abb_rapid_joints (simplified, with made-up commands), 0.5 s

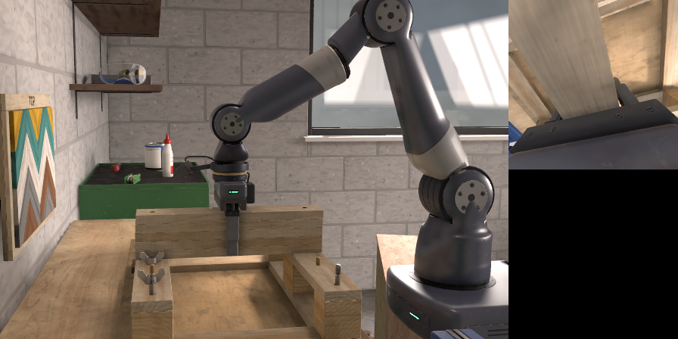R joints 1 31 88 0 61 -1, 505 -4 132, 0 0 -100, 0 -100 0, 69. Torso joints 545. Base. Camera 634 1034 403, -16 -98 -13, -99 17 1
MoveAbsJ [0.5,31.5,87.7,-0.2,60.7,-0.5], v10, fine, tool0;
g_MoveTo 68.9;
Set_torso [544.8];
Set_base [0.0,0.0,0.0];

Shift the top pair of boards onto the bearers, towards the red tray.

MoveAbsJ [0.6,27.7,84.1,-0.2,68.1,-0.6], v100, fine, tool0;
